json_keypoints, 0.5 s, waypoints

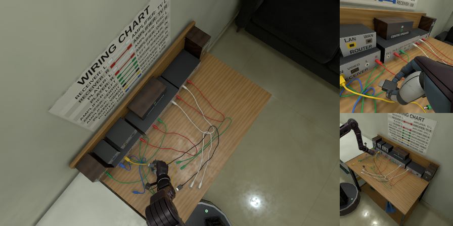R 239 -570 117, 47 -18 -87, -36 -93 0, 9, tips 13 24 105, 14 52 106, 6 38 52, -9 36 47, -19 35 43. Base. Camera 151 -558 1240, -3 -24 -97, -99 13 0
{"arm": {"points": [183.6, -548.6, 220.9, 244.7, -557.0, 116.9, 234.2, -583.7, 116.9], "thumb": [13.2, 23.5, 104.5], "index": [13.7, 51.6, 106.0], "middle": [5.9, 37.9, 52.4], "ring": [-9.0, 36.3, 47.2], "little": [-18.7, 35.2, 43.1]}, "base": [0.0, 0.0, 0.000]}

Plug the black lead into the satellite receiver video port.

{"arm": {"points": [260.8, -573.3, 173.3, 311.8, -606.4, 69.4, 298.4, -621.2, 69.5], "thumb": [15.2, 40.3, 99.6], "index": [15.9, 34.8, 99.9], "middle": [5.9, 37.9, 52.2], "ring": [-8.2, 35.5, 47.6], "little": [-17.6, 34.1, 44.6]}, "base": [0.2, 0.2, 0.000]}
